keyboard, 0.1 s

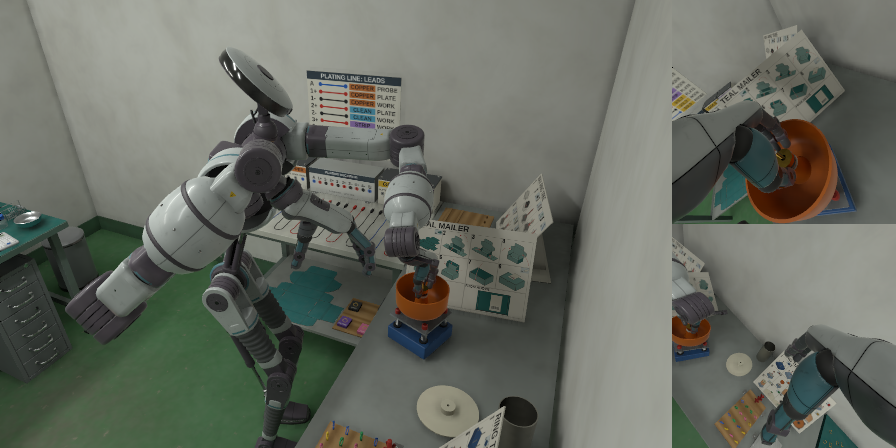R -28 553 789, 1 100 0, 99 -1 -11, 119, tips 21 -14 152, 30 130 154, 6 130 155. L 236 918 1166, 0 100 -1, -54 -1 -84, 36, tips 21 -30 154, 33 -86 155, 9 -86 154. Base. Camera 1127, -2 51 86, 100 3 0

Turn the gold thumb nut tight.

L> x1
